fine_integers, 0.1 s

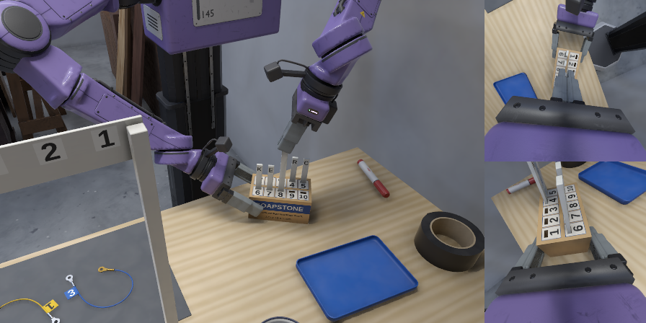R 455 -126 35, 56 66 -50, 77 -64 0, 82. L 496 -93 183, -22 -26 -94, -77 64 0, 4. Camera 946 -494 588, -67 44 -60, 54 84 2
45461,-12580,3531,-21813,-10215,-12597,8229,49567,-9316,18272,11919,-25535,2101,396

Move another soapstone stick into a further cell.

45469,-12577,3518,-21815,-10207,-12593,7659,49583,-9331,17656,11913,-25529,2097,0
